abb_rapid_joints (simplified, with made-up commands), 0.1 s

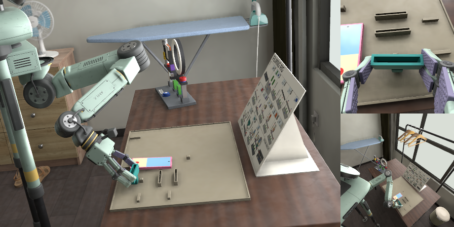R joints 24 105 101 136 124 99 -127, 367 -431 823, 58 -41 -71, -58 -82 0, 77. Torso joints 605. Base. Camera -23 -1596 1497, 39 84 -38, 88 -46 -11
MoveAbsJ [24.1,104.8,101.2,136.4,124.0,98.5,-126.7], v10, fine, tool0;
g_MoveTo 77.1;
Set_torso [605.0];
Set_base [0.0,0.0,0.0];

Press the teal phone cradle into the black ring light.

MoveAbsJ [23.3,105.7,99.2,136.6,122.4,98.7,-125.7], v80, fine, tool0;
g_MoveTo 67.1;
